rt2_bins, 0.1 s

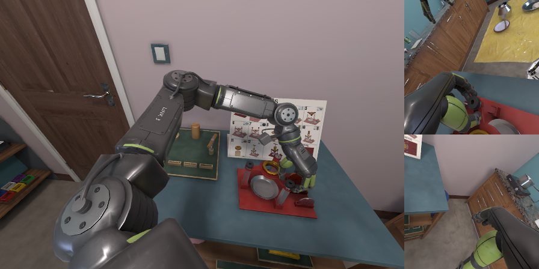R 422 -295 251, 0 0 -100, 100 0 0, 96, tips 15 -12 123, 21 106 124, 4 106 125, -13 107 122, -28 104 102. L 477 117 150, -1 1 -100, 2 100 1, 29, tips 14 -25 124, 24 -69 125, 6 -69 125, -10 -41 65, -21 -40 58. Base. Head 51 38. Camera 77 67 574, 50 61 -62, 77 -63 0

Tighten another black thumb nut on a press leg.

0 128 128 128 128 128 128 0 128 128 128 128 128 128 128 128 128 128 128 128 128 128 128 127 127 128 128 127 156 178 128 128 128 128 128 128 128 128 128 128 128 128 128 129 129 128 128 128 128 128
